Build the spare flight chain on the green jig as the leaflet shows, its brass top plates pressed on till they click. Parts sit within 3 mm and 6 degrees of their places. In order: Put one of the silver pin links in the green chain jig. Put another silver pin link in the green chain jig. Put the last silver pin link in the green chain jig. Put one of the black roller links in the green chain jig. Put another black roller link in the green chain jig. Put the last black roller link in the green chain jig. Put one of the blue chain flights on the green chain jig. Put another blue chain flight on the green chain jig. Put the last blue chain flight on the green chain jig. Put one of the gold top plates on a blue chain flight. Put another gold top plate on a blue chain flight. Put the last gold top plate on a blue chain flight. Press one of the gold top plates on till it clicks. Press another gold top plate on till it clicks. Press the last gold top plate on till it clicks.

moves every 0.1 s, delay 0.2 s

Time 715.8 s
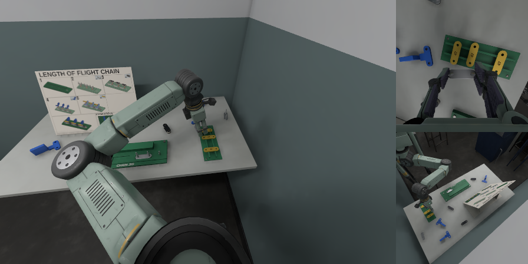C545 R503608371514596523540516410054e429578304

R458497484501481500500
R458495485501481500500
R457497484501480499500
R456497484501480498500
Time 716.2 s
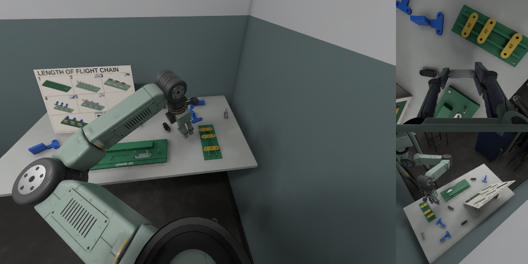C545 R486605365506596529562519424054e421576290

R457498484502481498500e488507463
R458498484502482498500e490510464
R457498484503481497500
R458500484503481496500
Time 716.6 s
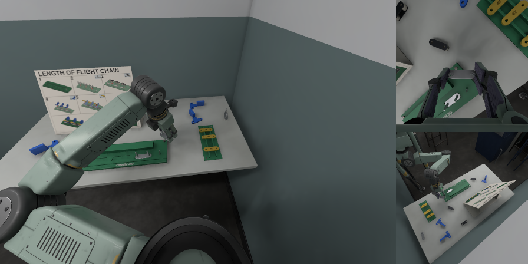C545 R468605358500595532581519445054e415579275

R458499484503482495500
R457499484503482495500
R459500485503483494500
R459500485504482494500
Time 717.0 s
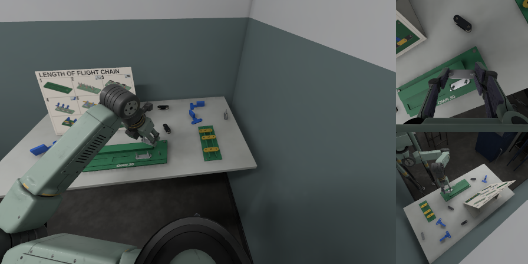C545 R450605352497593536594515469054e412584259

R458502484504482494500
R459505484504483494500
R461514485504484493500
R466521487504486494500
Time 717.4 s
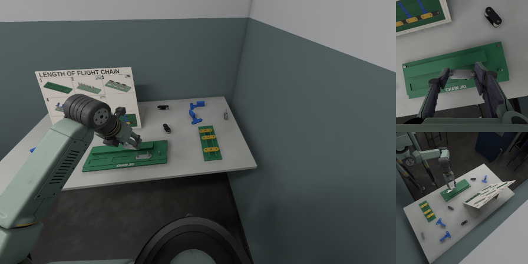C545 R435605346496592540599508491054e412589245

R477524492503490496500e509525482
R489522496e507520491
R497516499
R500508499
